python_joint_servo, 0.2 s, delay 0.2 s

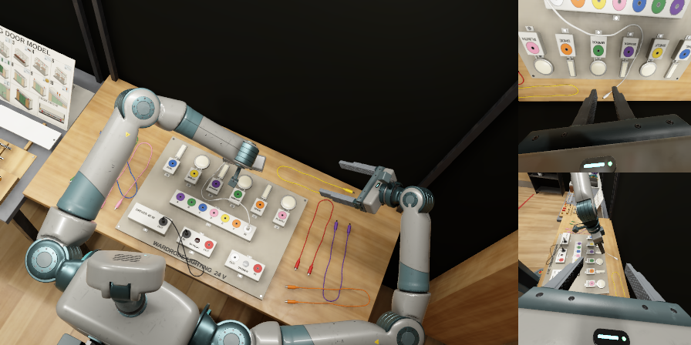R joints 84 64 -63 89 130 -78 -52, 628 -310 388, 14 80 -58, 98 -17 0, 100. L joints 109 3 -124 92 88 -60 -79, 666 -28 138, 33 7 -94, -19 98 0, 36. Torso joints 765. Base. Camera -93 -246 1751, 42 9 -90, 42 -90 11
right.servo_j([1.460, 1.114, -1.096, 1.554, 2.271, -1.358, -0.914])
right.gripper.move(0.100)
left.servo_j([1.904, 0.052, -2.170, 1.613, 1.531, -1.039, -1.384])
left.gripper.move(0.036)
torso.move(0.765)
base.move(0.000, 0.000, 0.000)

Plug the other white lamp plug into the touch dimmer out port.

right.servo_j([1.459, 1.114, -1.097, 1.553, 2.271, -1.357, -0.916])
left.servo_j([1.831, 0.232, -2.214, 1.695, 1.004, -0.720, -1.691])
